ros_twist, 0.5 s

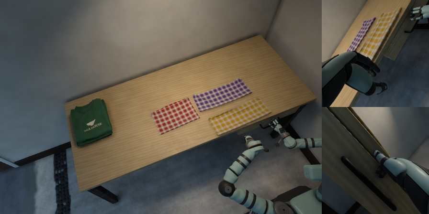R 692 -189 714, 76 -1 -65, 65 0 76, 0, tips 54 81 67, 20 67 88, 4 71 93. L 577 153 914, -5 2 -100, -94 33 6, 26, tips 13 -20 105, 17 -59 105, 3 -59 105. Base. Camera 223 761 2394, 50 -11 -86, -36 -93 -9

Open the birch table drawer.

right_twist: {linear: {x: 0.003, y: 0.000, z: -0.002}, angular: {x: 0.00, y: -0.02, z: 0.00}}
right_gripper: {position: 0.000}
right_thumb: {thumb_x: 0.000, thumb_y: 0.000, thumb_z: 0.000}
right_index: {index_x: 0.000, index_y: 0.000, index_z: 0.000}
right_middle: {middle_x: 0.000, middle_y: 0.000, middle_z: 0.000}
left_twist: {linear: {x: 0.000, y: 0.000, z: 0.000}, angular: {x: 0.00, y: 0.00, z: 0.00}}
left_gripper: {position: 0.026}
left_thumb: {thumb_x: 0.000, thumb_y: 0.000, thumb_z: 0.000}
left_index: {index_x: 0.000, index_y: 0.000, index_z: 0.000}
left_middle: {middle_x: 0.000, middle_y: 0.000, middle_z: 0.000}
cmd_vel: {linear: {x: 0.000, y: 0.000}, angular: {z: 0.000}}
